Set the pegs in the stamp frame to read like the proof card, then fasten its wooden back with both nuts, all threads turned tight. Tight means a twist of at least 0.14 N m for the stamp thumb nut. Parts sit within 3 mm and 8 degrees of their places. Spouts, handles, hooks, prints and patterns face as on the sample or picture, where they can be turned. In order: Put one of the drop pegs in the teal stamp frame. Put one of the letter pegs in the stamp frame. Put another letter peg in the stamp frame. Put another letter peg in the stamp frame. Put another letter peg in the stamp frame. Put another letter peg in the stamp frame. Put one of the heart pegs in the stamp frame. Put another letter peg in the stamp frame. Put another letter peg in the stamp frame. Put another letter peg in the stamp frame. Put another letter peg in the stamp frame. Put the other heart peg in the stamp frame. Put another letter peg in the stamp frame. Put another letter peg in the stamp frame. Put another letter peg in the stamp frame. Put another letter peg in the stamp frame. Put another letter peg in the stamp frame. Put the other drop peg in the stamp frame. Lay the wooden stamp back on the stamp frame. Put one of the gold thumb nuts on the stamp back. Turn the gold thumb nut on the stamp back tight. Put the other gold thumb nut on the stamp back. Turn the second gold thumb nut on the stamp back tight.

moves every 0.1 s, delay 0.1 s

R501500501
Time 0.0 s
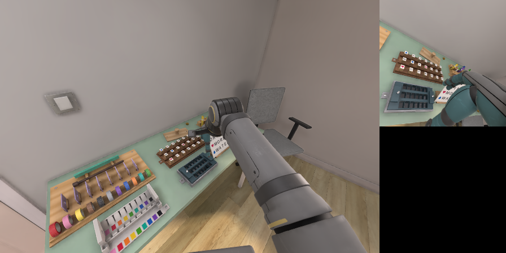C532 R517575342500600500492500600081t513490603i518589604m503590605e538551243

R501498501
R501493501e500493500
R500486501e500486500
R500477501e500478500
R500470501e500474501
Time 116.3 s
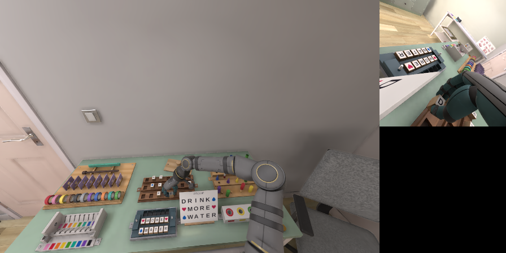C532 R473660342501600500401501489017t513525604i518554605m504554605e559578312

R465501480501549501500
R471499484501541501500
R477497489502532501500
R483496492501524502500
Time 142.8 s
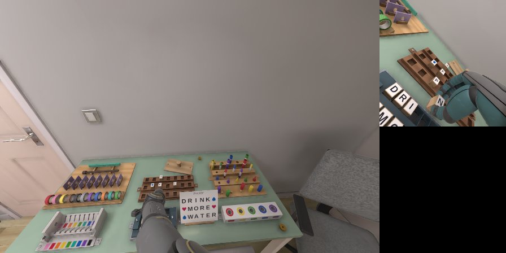C532 R462660330500600500492500600017t513524604i519553605m504554605e500563254

R499508494e495504496
Re496502499
R501503500
Rt502517495i498487495
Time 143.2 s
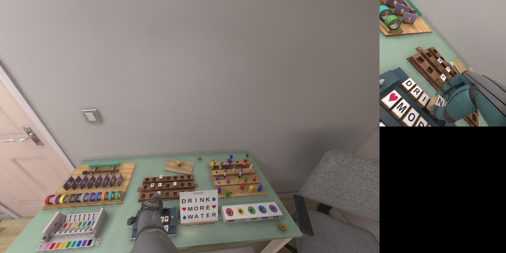C532 R461662328500600500492500600017t513524604i519553605m504554605e499564253

hold
hold
R502503502
R503506502500501500500
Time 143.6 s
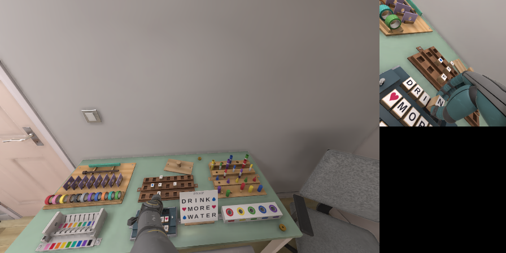C532 R461663328500600500492500600017t513524604i517553605m504554605e499564253

R503508502
R502507502
R501506501
R501505501
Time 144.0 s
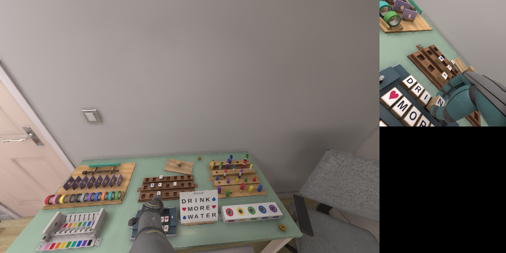C532 R462665328500600500493500600017t513524604i517553605m504554605e497565253

R501506500
R501507501
R501507501
R501506501
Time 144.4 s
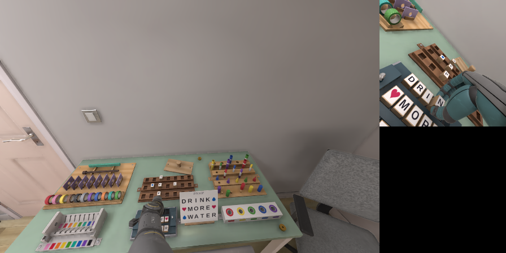C532 R462667328500600500493500600017t513524604i517553605m504554605e496566253

hold
hold
hold
hold
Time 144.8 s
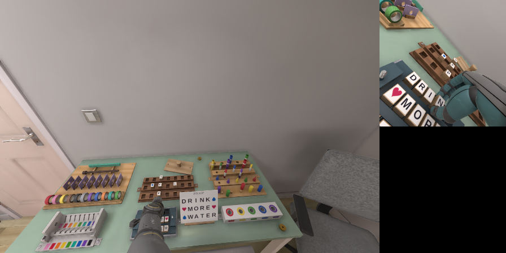C532 R462669328500600500493500600017t513524604i517553605m504554605e495567253

Rt500509498i500494498m500497499
Rt499500500i500499500m500499500
Rt500499500i500501500m500501500
Rt500499500i500502500m500502500
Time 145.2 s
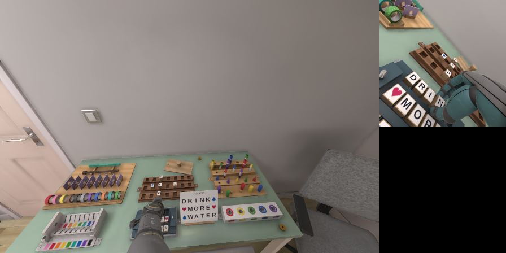C532 R462669328500600500493500600019t512522605i517553605m504554605e495567253

Rt500499500i500502500m500503500
Rt500498500i500503500m500503500
hold
Ri500502500m500502500
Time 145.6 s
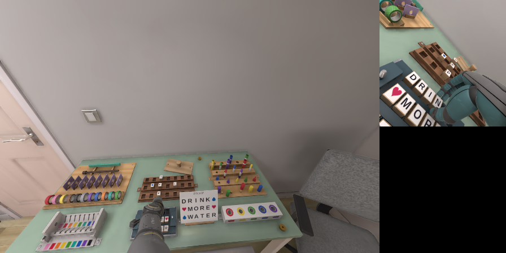C532 R462669328500600500493500600024t512520605i517557605m503558605e495567253

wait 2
R500497501
R500491501
R500486504t501499500
R500485511i500501500
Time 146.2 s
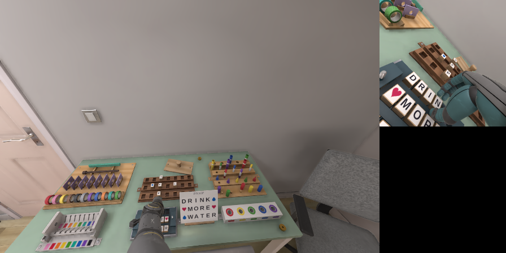C532 R462668328500600500493500600026t512520605i517558605m503559605e495567253

R498487524
R496492541
R493496557
R492499568
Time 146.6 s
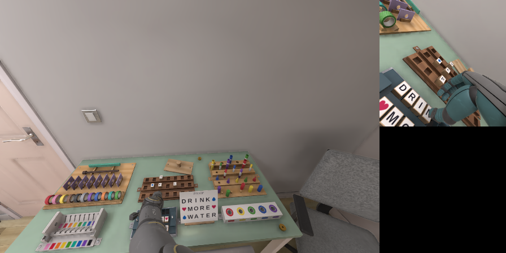C532 R461664336500600500493500600027t513519605i517558605m503559605e495566261

R492500574i501500500
R492499577
R492500574
R493500568
